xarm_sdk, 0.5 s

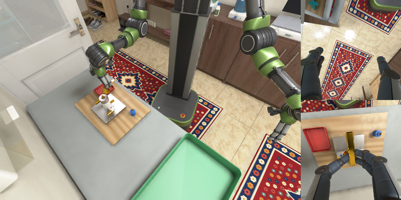R 558 -299 201, 4 10 -99, 33 94 11, 9, tips 0 -11 144, 12 15 147, -12 16 146. L 442 594 140, 0 0 -100, -100 0 0, 126, tips 0 75 145, 12 -74 147, -12 -74 147. Base. Camera 973 209 828, -53 -28 -80, -41 91 -5
right.set_servo_cartesian([557.9, -298.7, 201.1, 173.9, 0.0, 160.7])
right.set_gripper_position(62)
right.move_thumb(0.0, -10.8, 143.5)
right.move_index(11.5, 15.2, 146.5)
right.move_middle(-11.5, 15.7, 146.4)
left.set_servo_cartesian([442.1, 593.8, 139.5, 179.9, -0.1, -90.0])
left.set_gripper_position(850)
left.move_thumb(0.0, 75.2, 145.4)
left.move_index(11.5, -74.1, 146.5)
left.move_middle(-11.5, -74.1, 146.5)
base.move(0.0, 0.0, 0.0)

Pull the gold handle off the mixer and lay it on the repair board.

right.set_servo_cartesian([471.2, -285.9, 114.5, 173.8, 0.0, 160.8])
right.set_gripper_position(0)
right.move_thumb(0.0, 19.5, 123.5)
right.move_index(11.5, -14.4, 130.9)
right.move_middle(-11.5, -12.6, 131.8)
left.set_servo_cartesian([441.7, 593.8, 139.7, 179.9, 0.0, -90.0])
base.move(-0.1, 0.2, 0.0)
